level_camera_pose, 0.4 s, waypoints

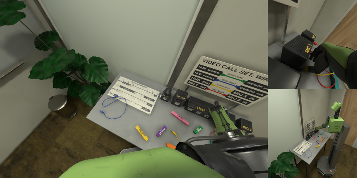R 613 813 214, 12 99 1, 88 -10 -47, 23, tips 15 28 124, 24 66 125, 6 66 125, -10 40 66. Base. Head -9 57. Camera 845, 0 84 54, 100 0 0
R653703303512599501588490453023t500500500i500500500m500500500r500500500 B500500500 E500500

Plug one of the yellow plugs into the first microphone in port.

Rr500501499 E501500
